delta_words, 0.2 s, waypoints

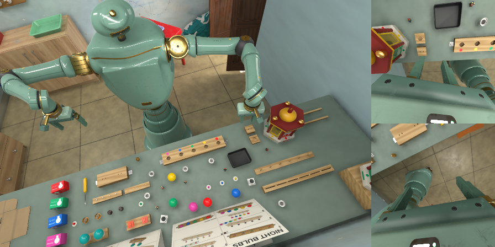R -634 733 455, 0 100 1, -99 0 -11, 110. L 210 828 485, 2 100 0, -100 2 2, 42. Base. Camera 1042, -10 86 50, 99 11 0

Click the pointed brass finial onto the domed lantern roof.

R tipaway 0 L left 55 down 10 near 9 ccw 1 tipleft 1 B500500500
